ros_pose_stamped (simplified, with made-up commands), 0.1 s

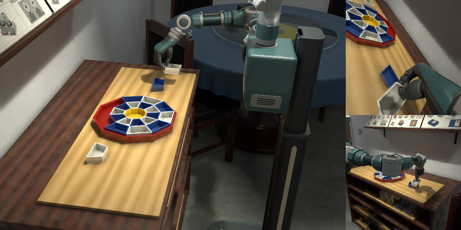R 469 -422 108, -2 -2 -100, 85 52 -3, 0, tips 15 40 124, 23 54 125, 6 53 125, -10 41 57, -21 40 52. Base. Camera 168 1489 944, 11 -86 -49, -99 -15 3
pose: {position: {x: 0.4687, y: -0.4223, z: 0.1076}, orientation: {x: -0.490, y: -0.872, z: 0.013, w: 0.003}}
gripper: {position: 0.0000}
thumb: {thumb_x: 0.0151, thumb_y: 0.0395, thumb_z: 0.1241}
index: {index_x: 0.0233, index_y: 0.0536, index_z: 0.1250}
middle: {middle_x: 0.0060, middle_y: 0.0529, middle_z: 0.1250}
ring: {ring_x: -0.0097, ring_y: 0.0413, ring_z: 0.0573}
little: {little_x: -0.0214, little_y: 0.0402, little_z: 0.0520}
base: {forward: 0.0000, left: 0.0000, turn_left: 0.000}

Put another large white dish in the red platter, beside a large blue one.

pose: {position: {x: 0.4929, y: -0.3750, z: 0.1078}, orientation: {x: -0.447, y: -0.894, z: 0.020, w: 0.009}}
thumb: {thumb_x: 0.0172, thumb_y: 0.0597, thumb_z: 0.1163}
index: {index_x: 0.0213, index_y: 0.0443, index_z: 0.1213}
middle: {middle_x: 0.0054, middle_y: 0.0439, middle_z: 0.1205}
ring: {ring_x: -0.0107, ring_y: 0.0423, ring_z: 0.0563}
little: {little_x: -0.0211, little_y: 0.0404, little_z: 0.0517}
